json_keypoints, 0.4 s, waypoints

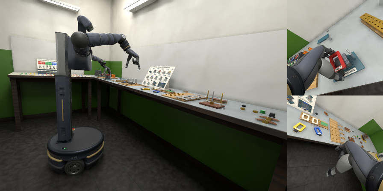R 455 -394 1037, 0 0 -100, 99 -14 0, 61, tips 15 -6 125, 15 97 126, 6 43 74, -10 41 66, -21 39 60. L 337 737 907, 5 -2 -100, -89 -45 -4, 90, tips 15 5 124, 21 -100 126, 4 -99 126, -13 -95 122, -28 -95 107. Base. Camera 192 -1430 1025, 33 92 -19, 94 -32 8
{"right": {"points": [454.4, -394.1, 1157.4, 414.8, -388.6, 1037.2, 494.9, -399.7, 1037.5], "thumb": [15.1, -5.8, 124.6], "index": [14.9, 96.8, 126.3], "middle": [5.7, 43.2, 74.5], "ring": [-9.7, 40.6, 66.3], "little": [-20.9, 38.6, 59.7]}, "left": {"points": [330.7, 739.2, 1027.3, 288.1, 711.9, 905.5, 385.7, 761.4, 909.5], "thumb": [15.4, 5.2, 124.4], "index": [21.0, -100.0, 126.0], "middle": [4.1, -98.7, 125.9], "ring": [-12.6, -94.9, 121.5], "little": [-27.6, -94.9, 107.1]}, "base": [0.0, 0.0, 0.000]}

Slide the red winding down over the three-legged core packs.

{"right": {"points": [453.9, -395.2, 1157.3, 414.5, -389.1, 1037.1, 494.8, -400.1, 1037.5], "thumb": [14.3, -5.6, 124.6], "index": [14.8, 99.8, 125.4], "middle": [5.7, 43.2, 74.6], "ring": [-9.7, 40.6, 66.4], "little": [-20.7, 38.6, 59.7]}, "left": {"points": [330.1, 738.4, 1017.8, 293.3, 714.7, 896.3, 378.1, 757.8, 899.5], "thumb": [16.3, -16.9, 126.4], "index": [20.9, -90.6, 128.4], "middle": [3.8, -91.9, 125.4], "ring": [-12.2, -93.3, 121.8], "little": [-27.9, -97.4, 106.3]}, "base": [0.0, 0.0, 0.001]}
